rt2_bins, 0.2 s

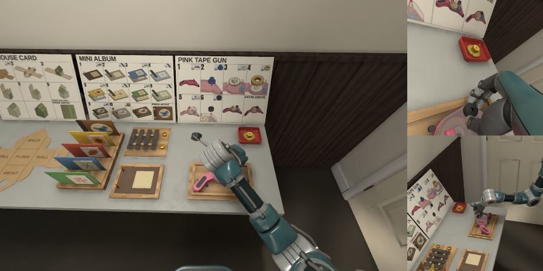R 481 -98 54, 0 1 -100, 70 -72 -1, 17, tips 13 31 124, 24 63 125, 6 62 124, -10 43 56, -22 41 51. Base. Head 0 52. Camera 127 -2 685, 62 0 -79, 0 -100 0

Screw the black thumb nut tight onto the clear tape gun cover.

0 128 127 128 128 128 128 251 129 128 128 128 128 128 128 128 128 128 128 128 128 128 128 128 128 128 128 128
